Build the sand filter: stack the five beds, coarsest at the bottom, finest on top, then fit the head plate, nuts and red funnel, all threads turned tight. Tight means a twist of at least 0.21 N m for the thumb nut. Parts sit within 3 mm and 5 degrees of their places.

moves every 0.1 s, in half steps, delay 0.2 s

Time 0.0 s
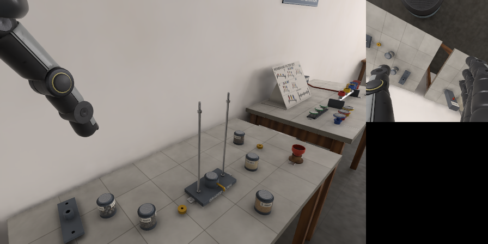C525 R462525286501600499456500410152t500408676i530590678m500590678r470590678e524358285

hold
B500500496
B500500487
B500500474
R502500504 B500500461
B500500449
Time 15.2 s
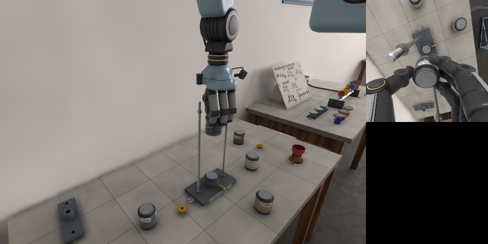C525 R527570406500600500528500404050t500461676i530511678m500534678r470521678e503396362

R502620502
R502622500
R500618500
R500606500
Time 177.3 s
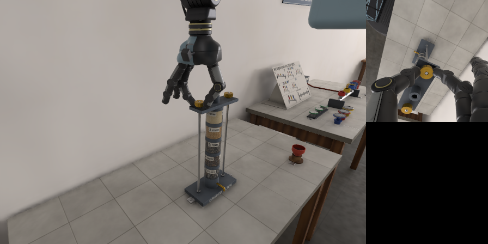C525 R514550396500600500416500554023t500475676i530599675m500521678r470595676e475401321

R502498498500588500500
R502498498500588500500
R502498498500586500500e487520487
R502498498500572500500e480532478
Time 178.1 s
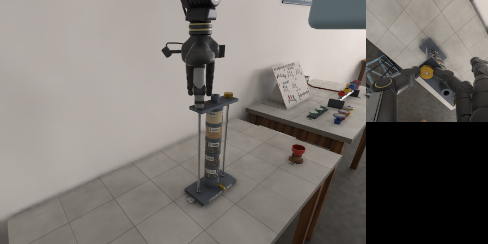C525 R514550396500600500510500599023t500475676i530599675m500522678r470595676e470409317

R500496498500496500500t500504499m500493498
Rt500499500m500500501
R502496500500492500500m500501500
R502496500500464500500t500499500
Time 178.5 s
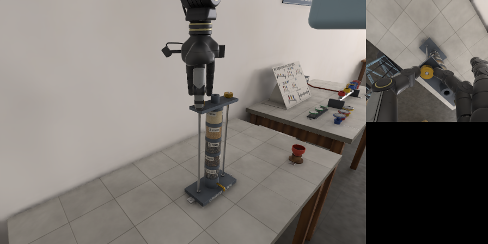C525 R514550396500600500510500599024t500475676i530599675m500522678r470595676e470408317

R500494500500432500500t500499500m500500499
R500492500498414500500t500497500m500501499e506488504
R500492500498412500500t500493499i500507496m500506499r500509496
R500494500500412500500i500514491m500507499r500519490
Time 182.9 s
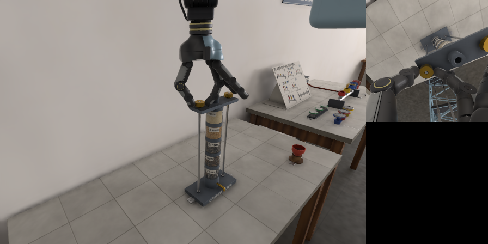C525 R514550396500600500598500519028t500472676i530623659m500524678r470624657e515373352

R498500498500606500500t500511497i500498501m500488496r500496503
R498500500500606500500t500516495i500494505m500481492r500492506
R500500500500604500500i500492507m500479491r500492507
R500498500500604500500t500515495i500493505m500478491r500492506
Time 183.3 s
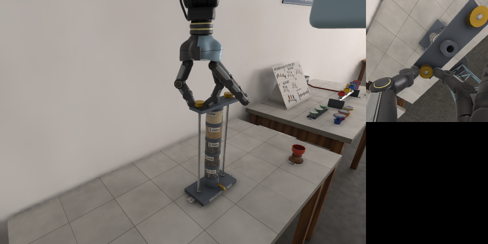C525 R514550396500600500595500468025t500473676i530622660m500521678r470624658e509375348

R500498500502602498500i500494504r500492506
R500498500500600498500i500495503r500492506
R500498500500598500500i500493504r500497502
R500498500500596500500i500493504
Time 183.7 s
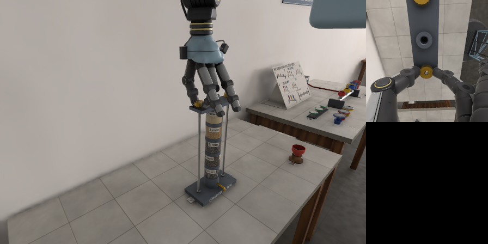C525 R514550396500600500549500413023t500474676i530611668m500521677r470612668e499380341

R500498500500594500500i500493504r500501499
R500498500500592498500i500493504
R500498500500590500500
R500498500500590500500e466526471
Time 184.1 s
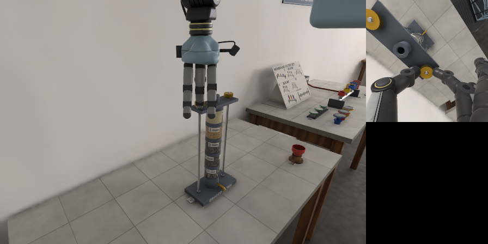C525 R514550396500600499490499400023t500475676i530605672m500521678r470606672e491385335

R500498500500590500500e463532467
R500498500500590498500
R500498500500590498500
R502498500500590500500
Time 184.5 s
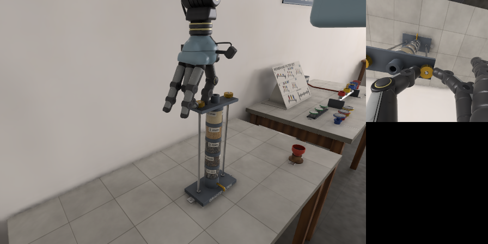C525 R514550396500600499427499432023t500475676i530599675m500521678r470604673e484391329

R502498500502588500500
R502498500500588500500
R502498500500586500500
R502498500500586500500
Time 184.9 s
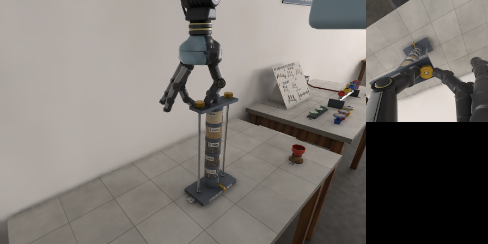C525 R514550396500600500401500489023t500474676i530599675m500521678r470604673e479395325

R502498500500586500500
R500498498500588500500
R502498498500588500500
R502498498500588500500
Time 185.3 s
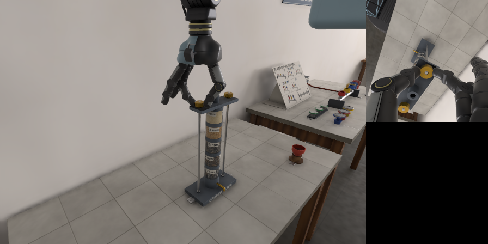C525 R514550396500600500412500548023t500474676i530599675m500521678r470604673e476399323

R500498498500586500500e485518485
R500498498500586500500
R502498498498588500500e485522487
R500498498498582500500e481528482
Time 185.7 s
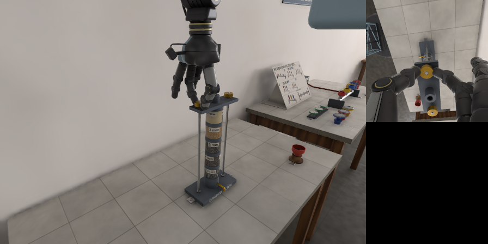C525 R514550396500600500457500590023t500475676i530599675m500521678r470604673e474402321

R500498498500552500500
R500496498500520500500
R500496498500504500500
hold
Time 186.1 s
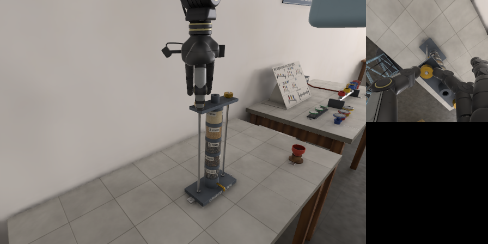C525 R514550397500600500508500600023t500475676i530599675m500521678r470603673e471407318

hold
R500498498500498500500t500510497i500499500m500483494r500503498
Rt500503499m500494498r500501499
R500496498500496500500t500499500i500501500m500501500r500501500
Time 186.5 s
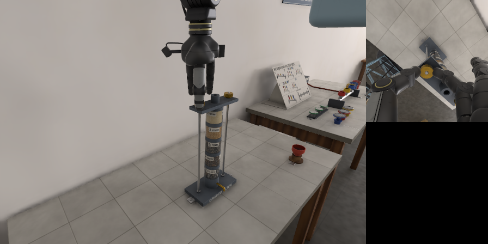C525 R514550396500600500510500599023t500475676i530599675m500521678r470603673e471407317

R500496498498490500500i500501500
R500496498498462500500t500499500
R500494500500432502500t500499500m500499500e506488502
R500492500500416502500t500497500i500503498m500502499r500502499
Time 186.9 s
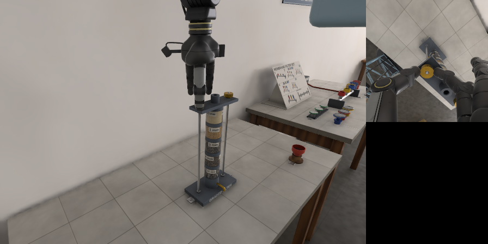C525 R514550396500600500508500600026t500474676i530599675m500524678r470602674e471407317

R500492498500412500500t500494500i500510494m500506499r500509494
R500494500500412500500i500517489m500506499r500513491
R502496500500412500500t500497500i500519487m500504500r500509494
R502496500500412500500i500514490r500513490
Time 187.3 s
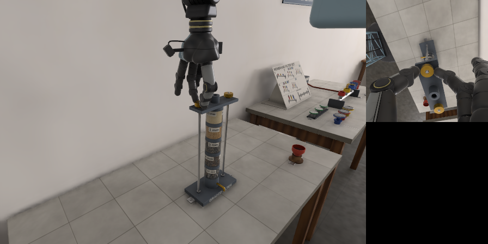C525 R514548396500600500455500589031t500471676i530602673m500526678r470607671e472404318

R500498500500412500500i500510492r500509492e507488507
R500500500500414500500
R500500500500414500500i500503497r500505496
R502500500500414500500
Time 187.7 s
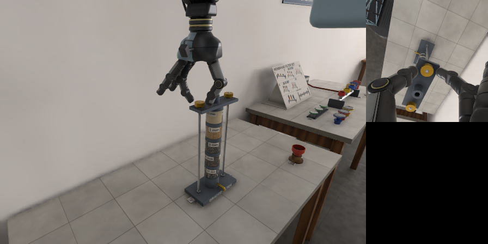C525 R514548396500600500411500546039t500468676i530621660m500530678r470620662e475400320

R502500500500412500500i500503497
R500500500500412500500i500504496e526468522
R500498500500412500500
R502500500500412500500
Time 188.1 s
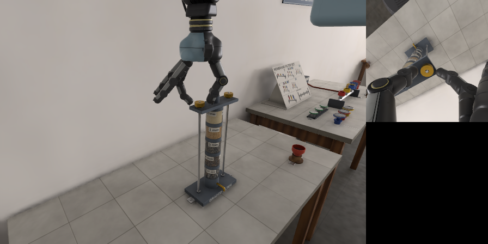C525 R514548396500600499401500486039t500468676i530621660m500530678r470624657e478396323

R502500500500410500500i500503497
R500500500500410500500
R500498500500410500500
R502500500500410500500
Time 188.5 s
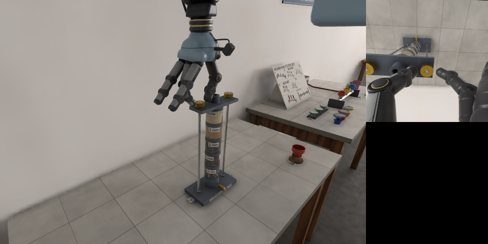C525 R514548396500600500428500430039t500468676i530622660m500530678r470624657e483390327

R500500500500410502500i500503497
R500500500500410502500
R502498500500408500500e526480520
R502498500500406500500i500503497
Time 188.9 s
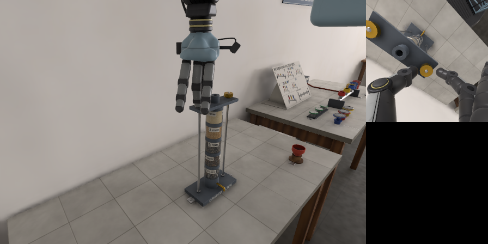C525 R514548396500600500485500401039t500468676i530621661m500530678r470624657e489385332

R500500500500406500500
R500500500500404500500i500503497
R502500502500402500500i500503497
R502500500500400500500i500506494
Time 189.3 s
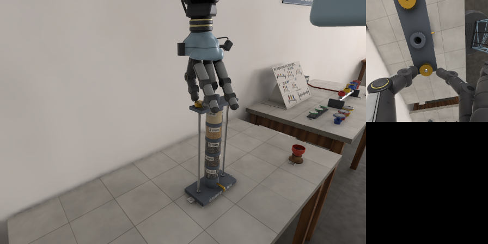C525 R514548396500600500549500413039t500468676i530619662m500530678r470624657e495381337

R500500500500400500500
R502504500500398500500
R502510502500396502500
R500510502500416502500
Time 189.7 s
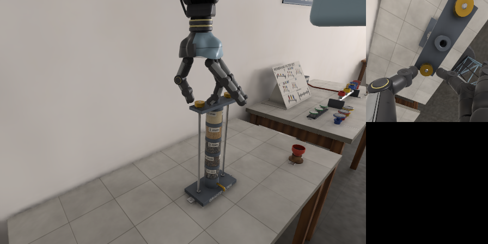C525 R514548396500600500594499465039t500468676i530618662m500530678r470624657e503376343

R500506500500456500500
hold
hold
hold
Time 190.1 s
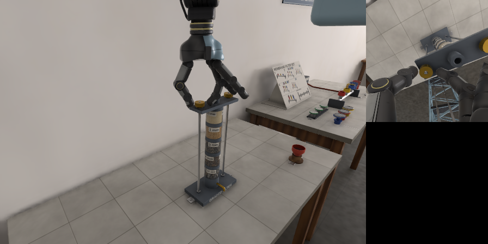C525 R514550396500600500598500520039t500468676i530619662m500530678r470624657e510374349

Rt500504500m500497500
R502500502500502500500t500505500m500496500
R500500500500504500500t500505500m500496500
Rt500505500m500496500
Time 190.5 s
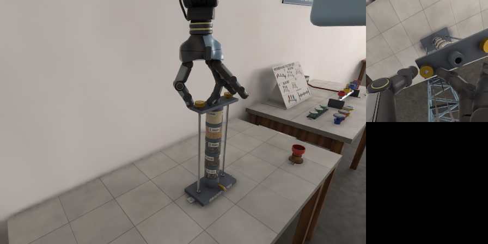C525 R514550396500600500598500521039t500468676i530619662m500530678r470624657e510374349

Rt500499500m500496500
R502498500500510500500t500499500m500496501
R500498500500546500500m500496501
R500500498500584500500m500495500
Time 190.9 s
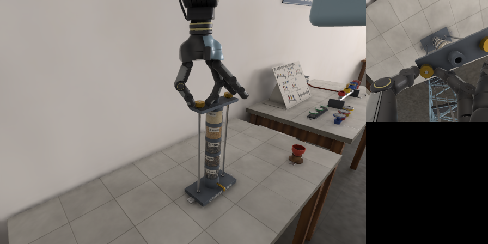C525 R514550396500600500598500519030t500473676i530619662m500525678r470624657e510374349

R498500498500602500500m500494500
R498500498500604500500t500503499m500495498
R500500500500602500500t500509497i500503498m500487495r500497503
R500500500500600500500t500514495i500499501m500479491r500493506
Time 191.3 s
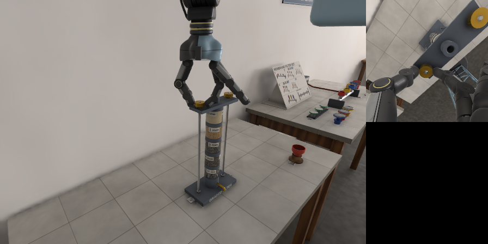C525 R514549396500600500598500480027t500471676i530619662m500522679r470624657e504377344

R498500500500598500500t500515495i500495504m500478491r500493506
R498500500500596500500i500491507r500492506
R500498500500594500500i500491506r500492506
R500498500500592500500i500493505m500478491r500492506
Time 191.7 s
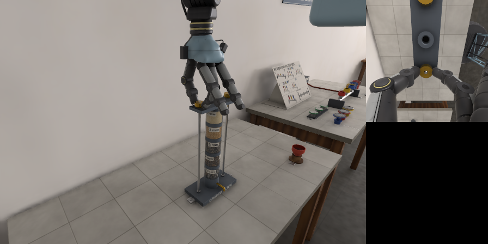C525 R514550396500600500560500420024t500473675i530620662m500520678r470621661e495382338

R500500500500590500500i500495504r500492505
R500498500500590500500i500493504r500492505
R500498500500590498500i500496502r500493504e464530469
R500498500500592500500i500499500r500493504e463534467
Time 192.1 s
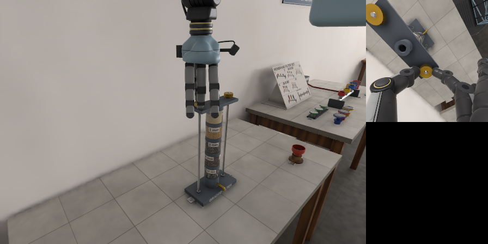C525 R514550396499600500490500400023t500474675i530610669m500520678r470610668e488386333

R500498500500590500500
R500498500500588500500i500507495r500494503
R502498500500588500500
R502498500500588500500
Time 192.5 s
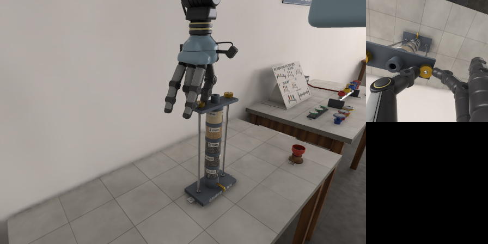C525 R514550396500600500432499426023t500473675i530601675m500520678r470602673e482392327

R502498500500586500500r500497501
R502498500500586500500
R502498498500588500500r500497501
R502498498498588500500e483522485
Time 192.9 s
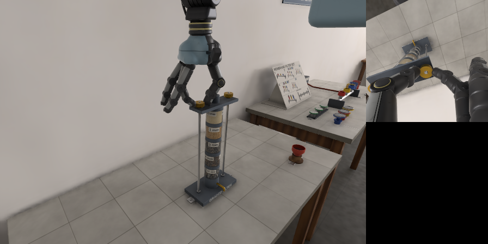C525 R513550396499600500404499472023t500474675i530601674m500520678r470598675e478396325

R502498498498588500500
R502498498500586500500
R502498498500586498500
R502498498498588500500
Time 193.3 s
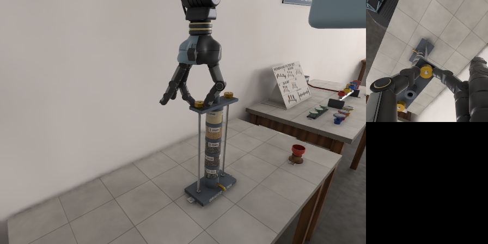C525 R513550396499600500409500540023t500474675i530601674m500520678r470595676e475400322

R502498498498588500500
R502498496500588500500
R502498496500586500500
R500498496500586500500e487518487
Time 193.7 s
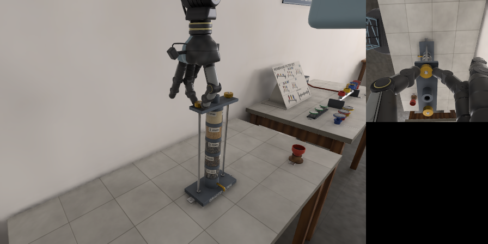C525 R514550397500600500449500586023t500474675i530601674m500520678r470595676e473403320

R500498496498572500500e480530480
R500498496500540500500
R500498496500512500500
hold
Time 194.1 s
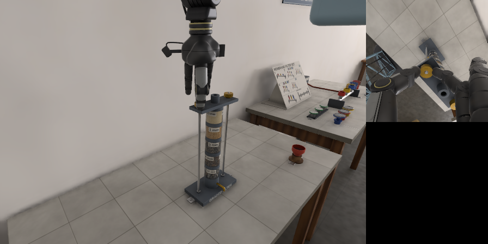C525 R514550397500600500505500600023t500474675i530601674m500521678r470595676e470407317

hold
R500500500500500500500
hold
hold
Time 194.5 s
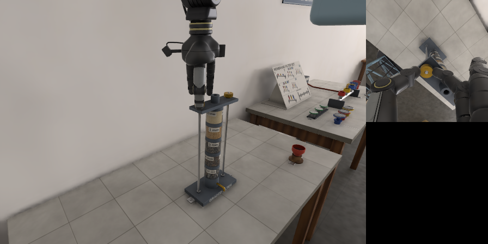C525 R514550397500600500511500599023t500474675i530601674m500521678r470595676e470408317

hold
R500498498500498500500t500508497i500504497m500485494
R500498496498496500500t500502499i500501499m500496499
Rt500499500i500501500m500501500
R500498498498492500500
